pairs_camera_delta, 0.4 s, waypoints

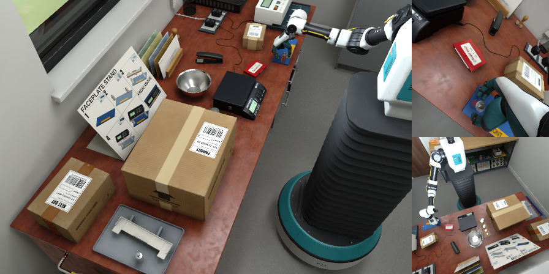R 410 -429 1902, 33 66 68, -90 0 44, 37, tips 15 21 124, 23 73 125, 6 73 125, -10 40 66, -21 40 59. Base. Camera 1284, -1 -62 -79

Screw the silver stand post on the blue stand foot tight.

position x=+0 y=+2 z=-1 rotation rx=-0.3 ry=-31.5 rz=-40.1 grip=+1 thumb thumb_x=-1 thumb_y=+0 thumb_z=+0 middle middle_x=+0 middle_y=+0 middle_z=+0 ring ring_x=+0 ring_y=+1 ring_z=+0 little little_x=+0 little_y=+0 little_z=-1 | base forward=+0 left=+0 turn_left=+0.0
